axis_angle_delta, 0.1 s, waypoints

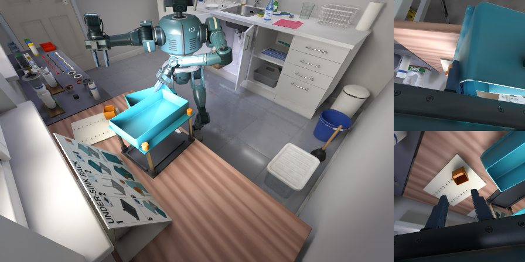R 303 -466 282, 33 -4 -94, 15 99 1, 42. L 317 -211 98, 24 -67 -70, 94 34 0, 3. Base. Camera 1347 -129 742, -69 12 -71, 18 98 0

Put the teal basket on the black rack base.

right position: 0.0 0.0 0.0
left position: -1.0 3.1 0.9; rotation: -0.89 -0.45 -0.08 0.5; gripper: 0.0
base: 0.0 0.0 0.0
